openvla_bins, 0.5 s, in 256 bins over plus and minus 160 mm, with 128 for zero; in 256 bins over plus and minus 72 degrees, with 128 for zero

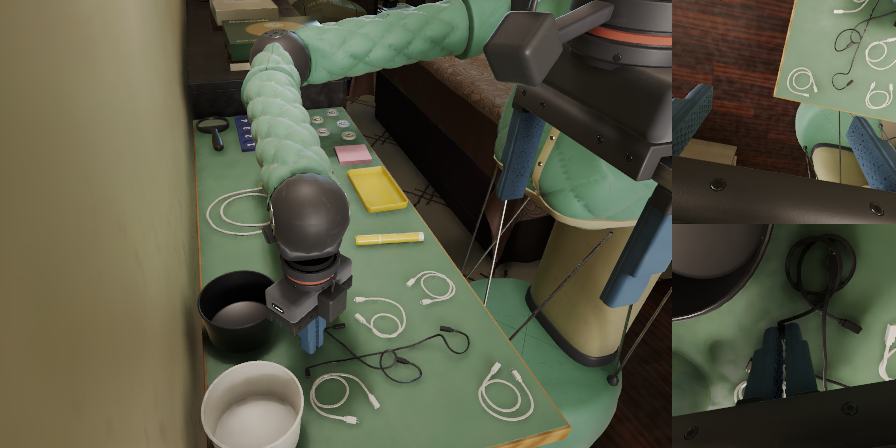R -33 157 622, -2 81 59, 63 -45 63, 5. L 157 3 322, -1 80 59, -26 -58 77, 110. Camera 514, 1 -80 -59

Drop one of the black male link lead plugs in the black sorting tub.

119 54 124 129 123 123 0 128 128 128 128 128 128 255
